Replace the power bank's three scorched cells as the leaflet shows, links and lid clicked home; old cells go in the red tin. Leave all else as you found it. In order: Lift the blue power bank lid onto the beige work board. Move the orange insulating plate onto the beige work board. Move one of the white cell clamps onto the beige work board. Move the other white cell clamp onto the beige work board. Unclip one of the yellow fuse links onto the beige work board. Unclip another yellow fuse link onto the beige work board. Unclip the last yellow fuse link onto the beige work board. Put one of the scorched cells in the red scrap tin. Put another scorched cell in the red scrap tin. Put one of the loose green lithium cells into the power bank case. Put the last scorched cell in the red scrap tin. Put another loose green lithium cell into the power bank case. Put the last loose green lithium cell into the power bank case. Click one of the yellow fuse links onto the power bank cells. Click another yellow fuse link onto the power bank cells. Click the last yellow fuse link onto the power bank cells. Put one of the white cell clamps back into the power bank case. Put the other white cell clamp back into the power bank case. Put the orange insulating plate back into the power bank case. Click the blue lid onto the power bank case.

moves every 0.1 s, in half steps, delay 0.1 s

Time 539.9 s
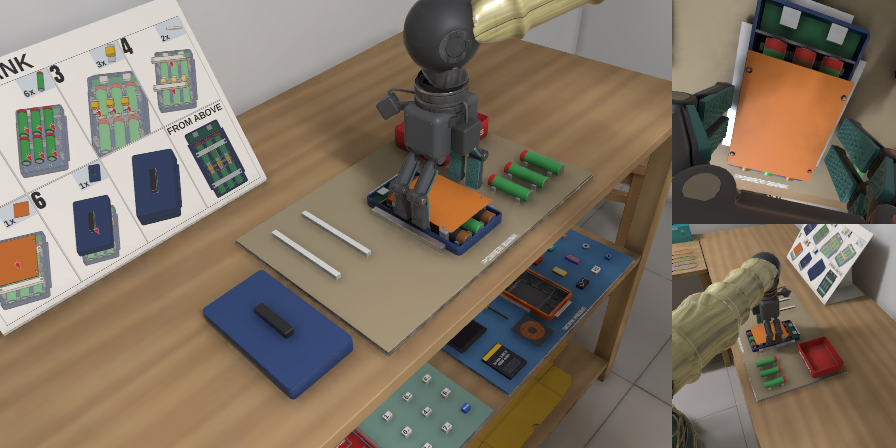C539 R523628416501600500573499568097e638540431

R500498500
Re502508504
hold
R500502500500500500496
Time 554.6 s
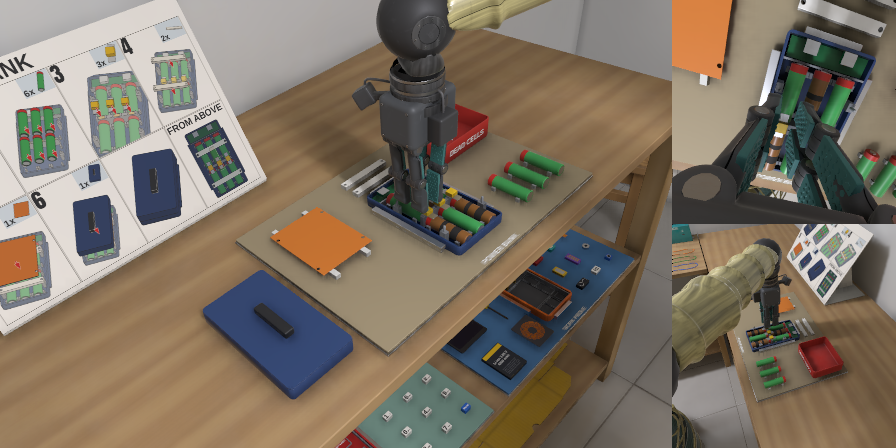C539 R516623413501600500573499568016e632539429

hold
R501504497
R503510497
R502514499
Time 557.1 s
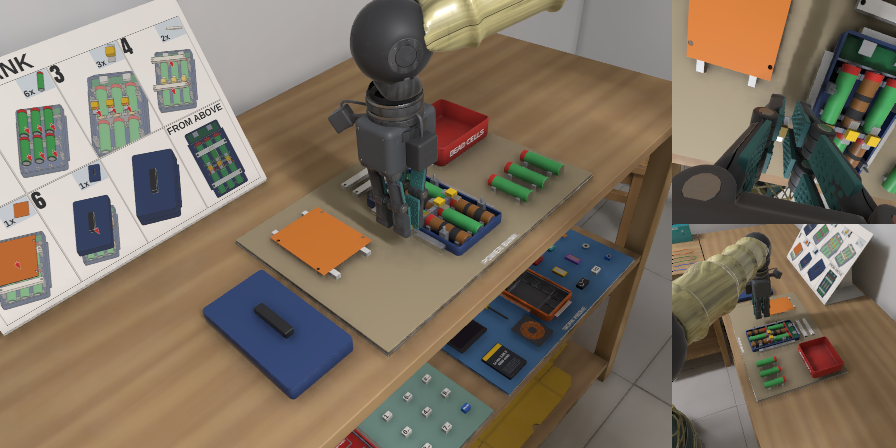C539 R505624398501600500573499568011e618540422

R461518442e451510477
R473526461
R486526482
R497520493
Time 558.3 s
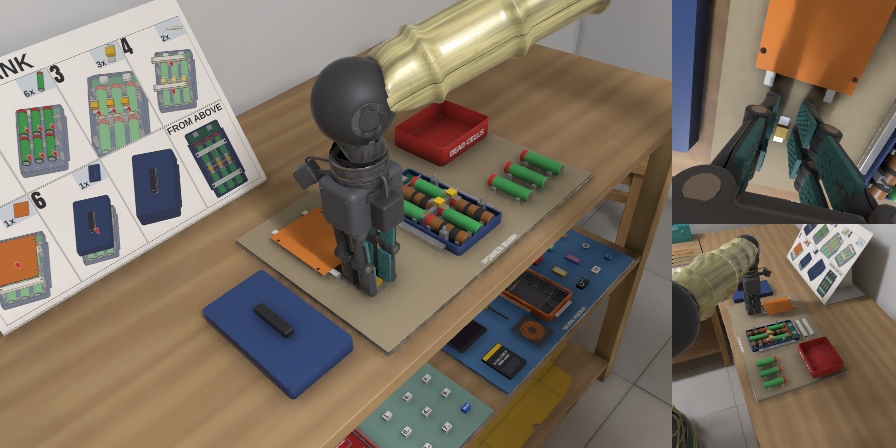C539 R497631387501600500573499568020e609542418

R500476500500500500504
R500474500e504494500
R503478503500500500493
R517474519
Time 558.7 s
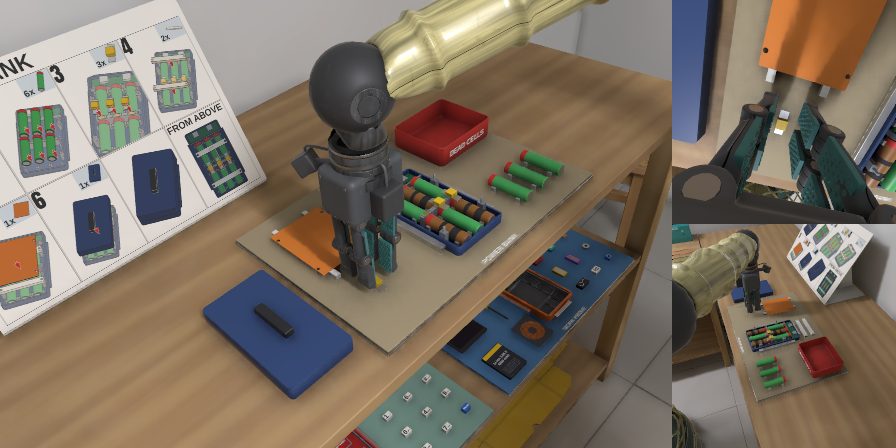C539 R498626388501600500573499568017e610541418

R531468539
R549472562e561490531
R560482577e572498539
R565490584e577502540
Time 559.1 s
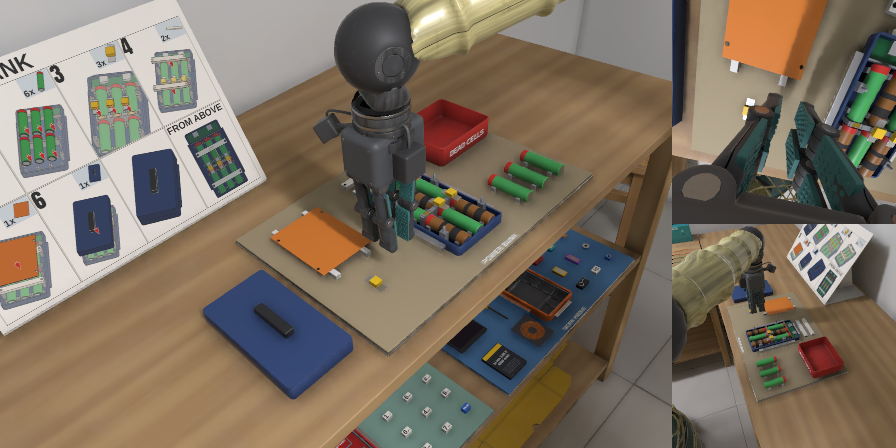C539 R508621400501600500573500568017e623538424

R565494584e575502536
R563500580e571504531
R559504575e565506527
R546510559e548510521
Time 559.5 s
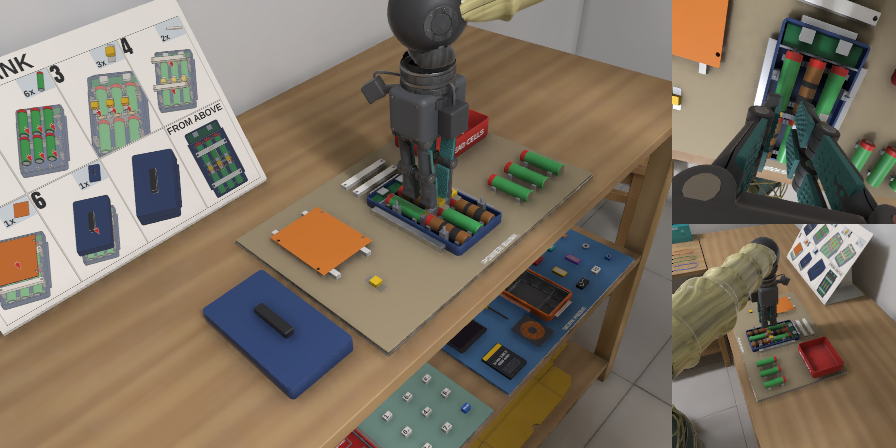C539 R523621419500600500573500568017e639539431

R531512539
R514508518
hold
R500498500
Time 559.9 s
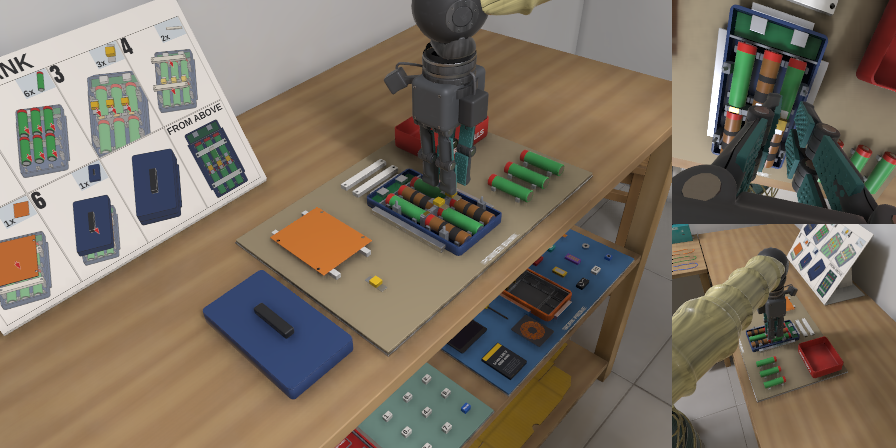C539 R526623422501600500573500568017e643540433

hold
R500500500
R498506501
R497510499
R497514499
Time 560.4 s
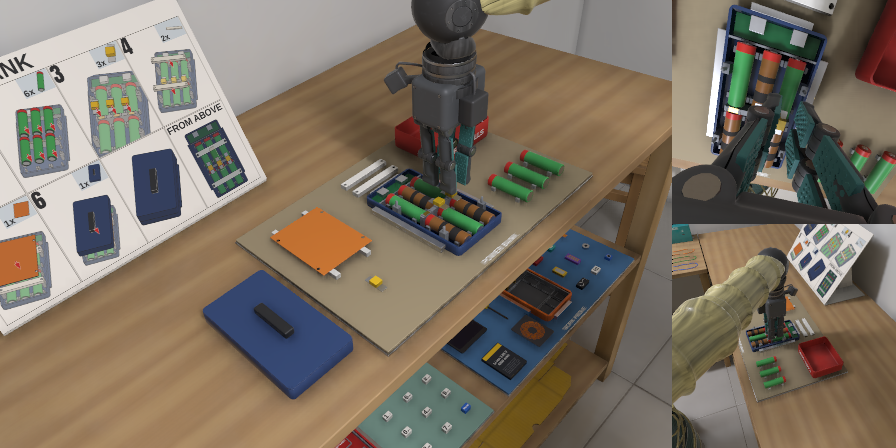C539 R526623422501600500573499568017e642540432

R500512500
R500510500
R500506500
hold
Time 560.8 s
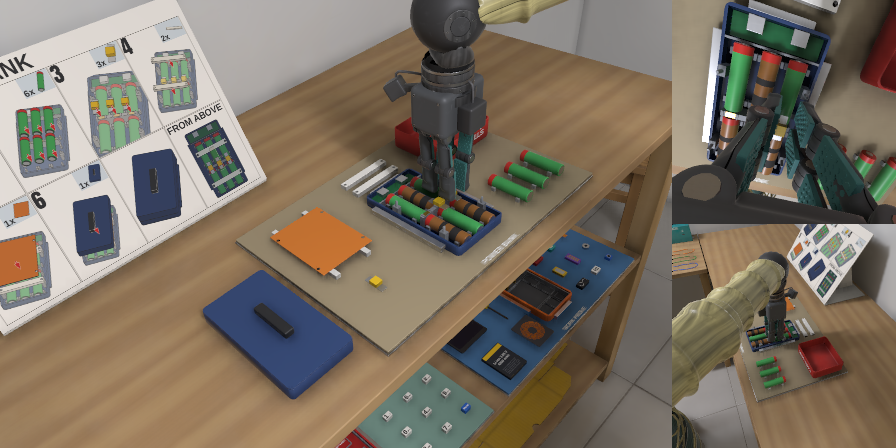C539 R526626422501600500573499568017e642541433

hold
R500500500500500500483
hold
hold
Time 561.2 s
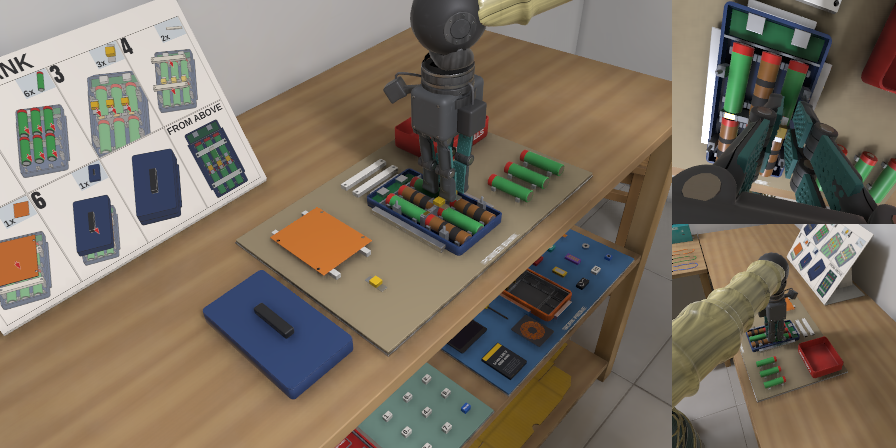C539 R526626422501600500573499568011e642541433

hold
hold
hold
R499494498
R499488498
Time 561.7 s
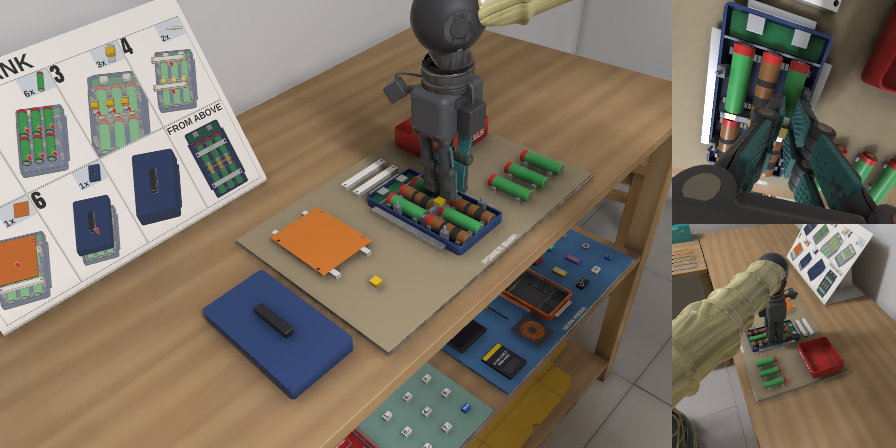C539 R526625422501600500573499568011e642541433

R500484500
R498482496e502498499
R487484479e490498496
R472490459e471494488
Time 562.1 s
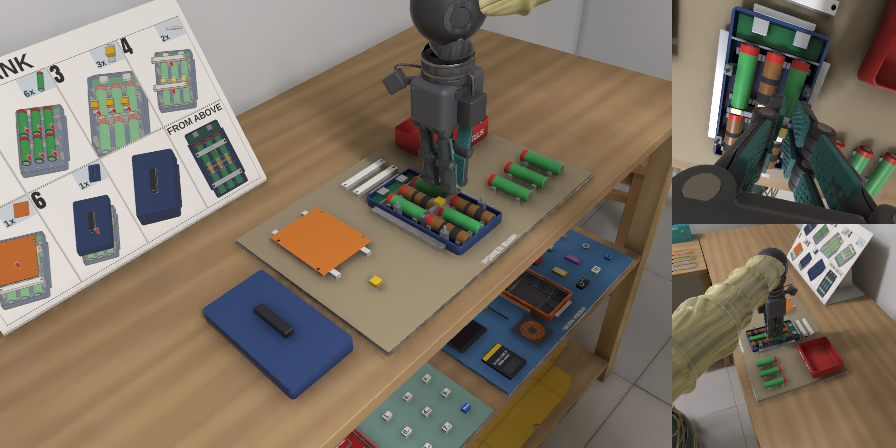C539 R524622419501600500573500568011e641540432

R460498439e453492480
R452504427e443494476
R452512425e441502477
R457520431
